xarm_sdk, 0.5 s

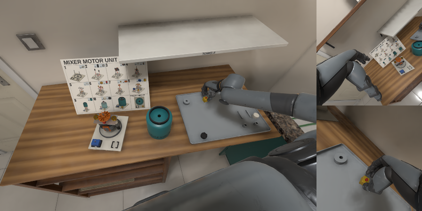R 534 -476 949, -1 0 -100, 100 -4 -1, 27, tips 17 25 124, 26 69 125, 6 69 125, -13 40 67. L 391 327 1483, 0 1 -100, -94 34 0, 96, tips 17 13 122, 29 -106 123, 6 -107 125, -18 -107 121. Base. Head -20 54. Camera 120 -25 1591, 56 -20 -80, -34 -94 0
right.set_servo_cartesian([534.4, -475.6, 949.3, -179.3, 0.2, 87.8])
right.set_gripper_position(242)
right.move_thumb(16.6, 25.0, 123.8)
right.move_index(25.5, 68.9, 124.7)
right.move_middle(5.6, 68.6, 124.7)
right.move_ring(-13.1, 40.3, 66.9)
left.set_servo_cartesian([391.5, 327.3, 1482.7, 179.9, 0.4, -110.2])
left.set_gripper_position(850)
left.move_thumb(16.9, 12.7, 121.9)
left.move_index(29.1, -106.0, 123.5)
left.move_middle(5.6, -106.9, 124.6)
left.move_ring(-18.0, -107.0, 121.0)
base.move(0.0, 0.0, 0.0)
head.move(-19.7, 53.6)

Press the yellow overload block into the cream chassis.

right.set_servo_cartesian([535.2, -474.6, 932.6, -179.5, 0.3, 87.8])
right.set_gripper_position(245)
right.move_thumb(16.7, 24.7, 123.8)
right.move_index(25.4, 69.3, 125.0)
right.move_middle(5.6, 68.8, 124.7)
right.move_ring(-13.1, 40.3, 67.1)
left.set_servo_cartesian([391.0, 327.3, 1482.8, 179.9, 0.4, -110.2])
